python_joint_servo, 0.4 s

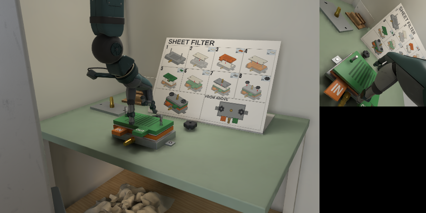R joints 72 60 124 -43 -14, 201 -414 74, -13 -8 -99, 48 -88 1, 68, tips 16 -11 123, 15 100 125, 7 44 67. Torso joints 867. Base. Camera -528 -105 361, 85 -42 -32, -45 -89 -2
arm.servo_j([1.258, 1.049, 2.172, -0.746, -0.242])
arm.gripper.move(0.068)
arm.move_thumb(0.016, -0.011, 0.123)
arm.move_index(0.015, 0.100, 0.125)
arm.move_middle(0.007, 0.044, 0.067)
torso.move(0.867)
base.move(0.000, 0.000, 0.000)

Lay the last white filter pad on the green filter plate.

arm.servo_j([1.258, 1.014, 2.193, -0.733, -0.242])
arm.gripper.move(0.072)
arm.move_thumb(0.015, -0.013, 0.123)
arm.move_index(0.015, 0.105, 0.124)
arm.move_middle(0.007, 0.043, 0.074)
